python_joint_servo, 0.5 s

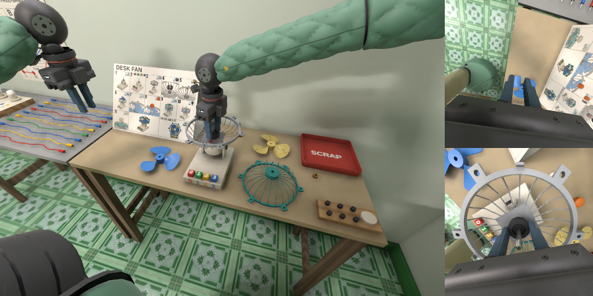R joints 116 1 -110 99 -66 69 10, 617 254 137, 0 0 -100, 98 -19 0, 42. L joints 133 99 -107 125 99 -114 -56, 460 602 246, 0 0 -100, 100 9 0, 20. Torso joints 522. Camera 138 37 510, 71 27 -65, 36 -93 0
right.servo_j([2.023, 0.025, -1.918, 1.730, -1.152, 1.199, 0.166])
right.gripper.move(0.042)
left.servo_j([2.327, 1.736, -1.871, 2.183, 1.736, -1.997, -0.984])
left.gripper.move(0.020)
torso.move(0.522)

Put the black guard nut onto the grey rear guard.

right.servo_j([2.149, -0.031, -2.049, 1.731, -1.001, 1.063, 1.104])
right.gripper.move(0.033)
